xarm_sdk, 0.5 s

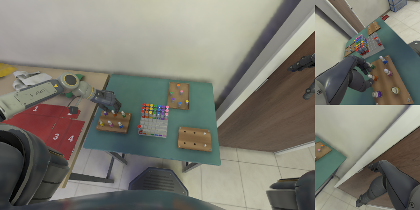R 452 -420 1211, 0 0 -100, 100 0 0, 96, tips 15 -12 123, 21 106 124, 4 106 125, -13 107 122, -28 104 102. L 405 276 947, 0 0 -100, -20 98 0, 20, tips 15 -30 124, 24 -65 125, 6 -64 125, -10 -40 64, -21 -39 58. Base. Head 7 59. Camera 100 8 1556, 51 6 -86, 12 -99 0
right.set_servo_cartesian([451.5, -419.6, 1210.7, -179.9, -0.1, 90.0])
right.set_gripper_position(850)
right.move_thumb(14.9, -12.0, 123.1)
right.move_index(21.1, 105.6, 124.2)
right.move_middle(3.9, 106.3, 125.3)
right.move_ring(-12.5, 106.7, 121.6)
right.move_little(-28.1, 104.4, 102.2)
left.set_servo_cartesian([405.3, 275.5, 947.3, 179.9, 0.2, -168.4])
left.set_gripper_position(173)
left.move_thumb(15.0, -30.0, 123.9)
left.move_index(24.1, -64.7, 124.8)
left.move_middle(5.9, -64.4, 125.2)
left.move_ring(-9.7, -40.4, 64.4)
left.move_little(-20.8, -38.7, 58.1)
base.move(0.0, 0.0, 0.0)
head.move(6.8, 58.9)

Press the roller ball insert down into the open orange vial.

right.set_servo_cartesian([451.5, -419.8, 1210.6, -179.9, -0.1, 90.0])
left.set_servo_cartesian([406.6, 266.5, 963.5, 179.9, 0.2, -168.4])
left.set_gripper_position(176)
left.move_thumb(14.9, -29.8, 123.9)
left.move_index(24.1, -64.8, 124.8)
left.move_middle(5.9, -65.0, 125.3)
left.move_ring(-9.7, -40.4, 65.3)
left.move_little(-20.4, -38.8, 58.6)
